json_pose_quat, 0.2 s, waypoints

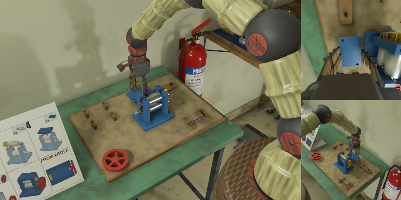R 712 -80 75, 0 0 -100, -99 17 0, 68. Base. Camera -43 548 880, 56 -51 -65, -69 -73 -2
{"arm": {"position": [0.712, -0.080, 0.075], "rotation": [0.000, 0.644, -0.765, -0.002], "gripper": 0.068}, "base": [0.000, 0.000, 0.000]}

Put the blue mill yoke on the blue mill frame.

{"arm": {"position": [0.704, -0.079, 0.133], "rotation": [0.000, 0.644, -0.765, -0.001], "gripper": 0.058}}
